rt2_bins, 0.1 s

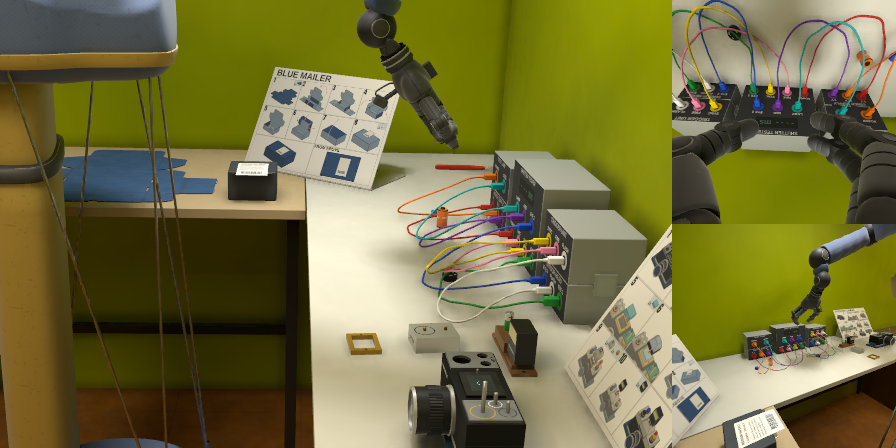R 704 -202 254, 58 -10 -81, 18 98 1, 60, tips 0 -42 168, 15 40 169, -15 41 169. Base. Camera 90 -1874 640, 21 93 -31, 98 -22 3

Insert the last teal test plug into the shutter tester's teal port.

1 128 128 128 128 128 128 155 128 128 128 128 128 128 128 128 128 128 128 128
